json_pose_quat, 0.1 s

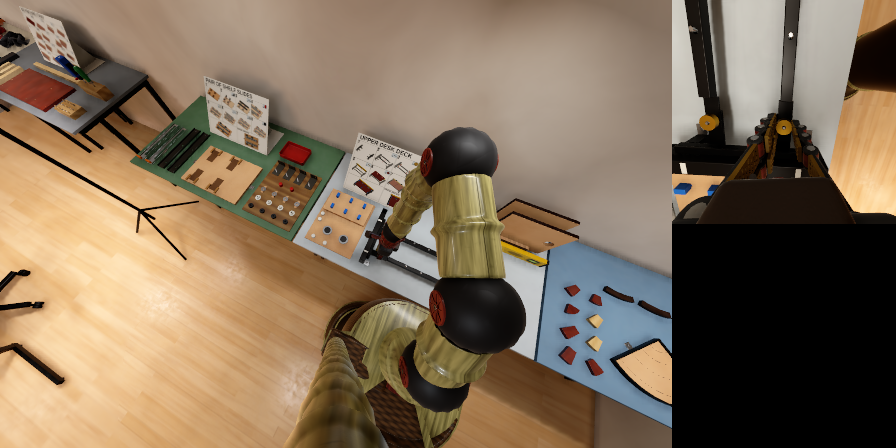R 378 167 65, 1 0 -100, -99 -10 -1, 23. Base. Camera 32 221 1054, 36 18 -92, 44 -90 0
{"arm": {"position": [0.378, 0.167, 0.065], "rotation": [0.002, -0.742, 0.670, -0.003], "gripper": 0.023}, "base": [0.000, 0.000, 0.000]}

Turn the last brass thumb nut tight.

{"arm": {"rotation": [0.003, -0.532, 0.847, 0.000], "gripper": 0.033}}
